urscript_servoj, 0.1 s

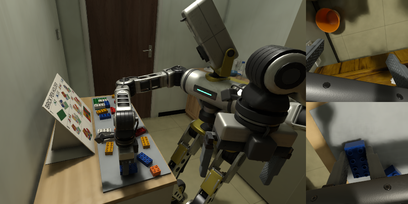R joints 82 14 -85 80 -98 91 87, 478 -19 841, 0 0 -100, -36 -93 0, 30. L joints 130 59 -103 99 -66 108 -90, 400 300 1075, 0 0 -100, -75 66 0, 110. Torso joints 330. Base. Camera 677 380 1331, -55 -71 -43, -81 59 6
servoj([1.4342, 0.2404, -1.4878, 1.3965, -1.7118, 1.5960, 1.5161]) # right
rq_move(185) # right
servoj([2.2654, 1.0244, -1.8012, 1.7256, -1.1528, 1.8799, -1.5727]) # left
rq_move(0) # left
set_torso([0.330])
set_base([0.000, 0.000, 0.0000])

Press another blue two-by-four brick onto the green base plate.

servoj([1.4493, 0.3640, -1.4768, 1.5120, -1.6897, 1.6134, 1.3710]) # right
rq_move(252) # right
set_base([0.000, 0.000, -0.0001])
